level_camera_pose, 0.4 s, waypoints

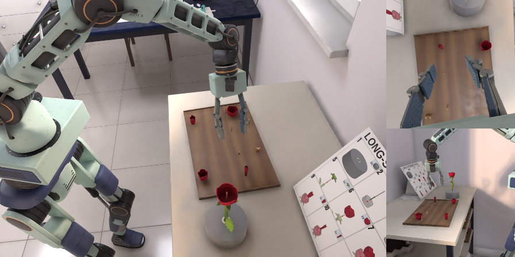R 73 659 608, 7 92 -38, -96 -4 -29, 63. Base. Camera 1629, -6 73 68, 100 8 0
R518665402507592462404496471063 B500500500

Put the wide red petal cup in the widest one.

R521673437511593465407498464060
